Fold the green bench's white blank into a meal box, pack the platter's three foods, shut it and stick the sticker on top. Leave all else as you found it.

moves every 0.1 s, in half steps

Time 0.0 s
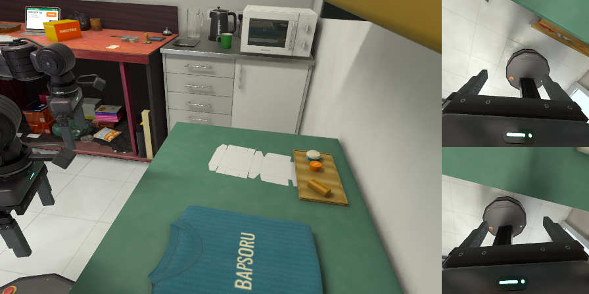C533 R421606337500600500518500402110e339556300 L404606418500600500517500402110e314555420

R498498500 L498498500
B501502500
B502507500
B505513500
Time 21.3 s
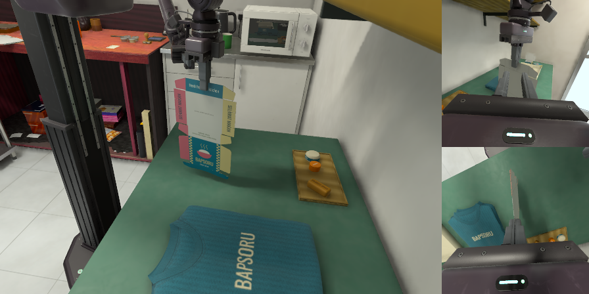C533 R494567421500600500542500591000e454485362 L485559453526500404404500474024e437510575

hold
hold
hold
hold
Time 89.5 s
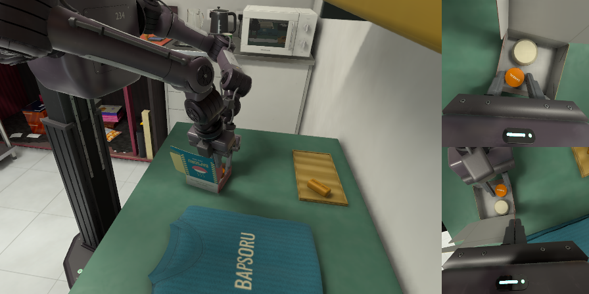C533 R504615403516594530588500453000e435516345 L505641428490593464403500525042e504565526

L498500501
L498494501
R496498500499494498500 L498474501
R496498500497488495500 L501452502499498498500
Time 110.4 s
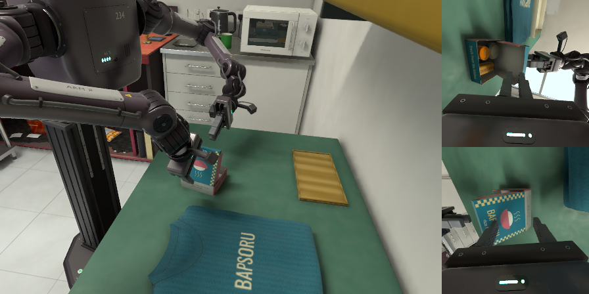C533 R489623409520583553470556423070e417536333 L500613436467544416484410459012e487556558

R512528530490500503500 L515570540540500485500e517492486
R508530523490500503500 L508556523530500488500
R503532517490500503500 L501532511517500493500
R501534511492500502500 L497510502
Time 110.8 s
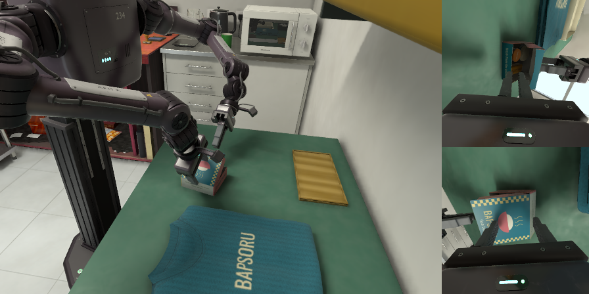C533 R491630414518587546468550419070e427538337 L502625442472564428477423441012e490555556

R498530505494500501500
R498524501
R497514499
hold
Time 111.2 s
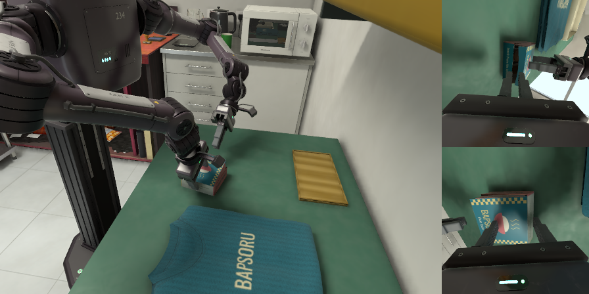C533 R492635415517588544468547418070e430540339 L502626442472564429476423440012e490555556

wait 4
R499498498 L499498498
hold
hold
L497498499
hold
R497498499500500500486 L495500496
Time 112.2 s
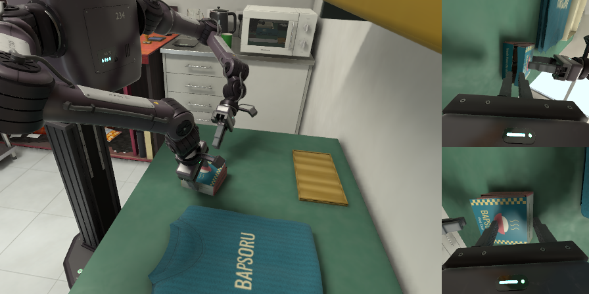C533 R492635415517588544468547418070e430540339 L502626442472564428476423440012e490555556

R496496497 L490504483
R497494495500502500500 L484508468
R498494497 L482512460500502500500
L482512460
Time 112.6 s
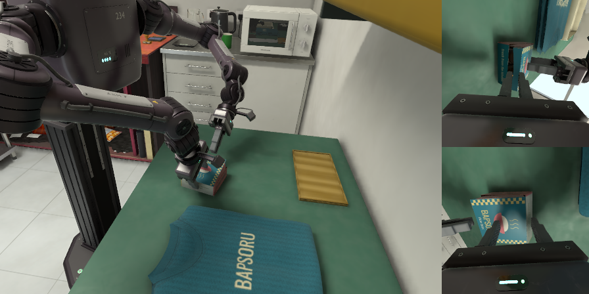C533 R492635414518588544467547418056e429540338 L500627436472564429476423441012e492558552

L486508471
L491506484
R497502502 L494508494
R497506502 L497510499
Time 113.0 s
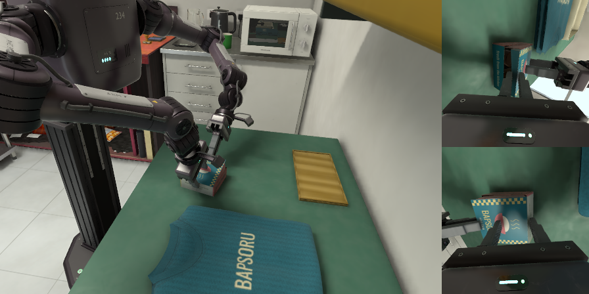C533 R492635414518588544467547418056e429540338 L498629432472564429476423441012e493561549

R498506501 L497510499
R498506501 L497510499
R498506501 L498510501
R498506501 L498510501
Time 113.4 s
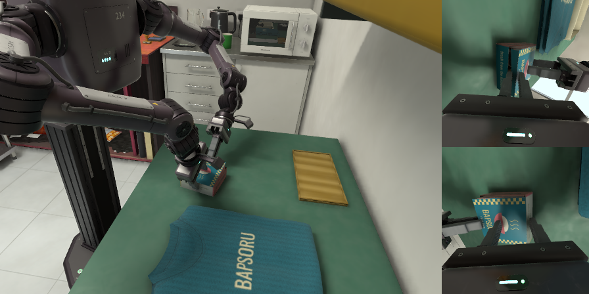C533 R491636414518588543467547418056e430541339 L498632432471564429476423440012e493562549

R498506501 L497508499
R498504501500500500500 L499508498
R498504501
R498506501 L499500503
